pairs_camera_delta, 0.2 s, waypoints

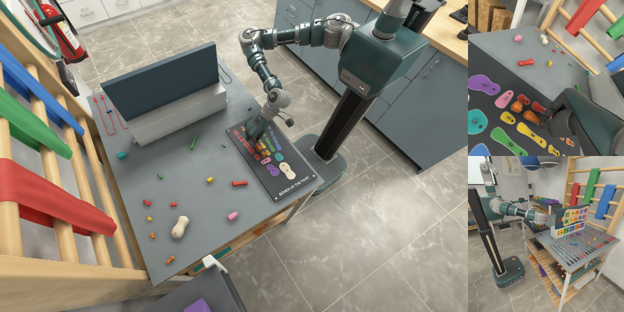R 95 -66 1008, 2 49 87, -86 45 -23, 0, tips 15 40 125, 17 51 125, 6 43 74, -10 40 66, -21 39 59. Base. Camera 1692, -2 -48 -88

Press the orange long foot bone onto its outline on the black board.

position x=+0 y=+4 z=+6 thumb thumb_x=+0 thumb_y=+5 thumb_z=-1 index index_x=+0 index_y=-2 index_z=-1 middle middle_x=+0 middle_y=+0 middle_z=-3 ring ring_x=+0 ring_y=+0 ring_z=-3 little little_x=+1 little_y=+0 little_z=-3 | base forward=+0 left=+0 turn_left=+0.0
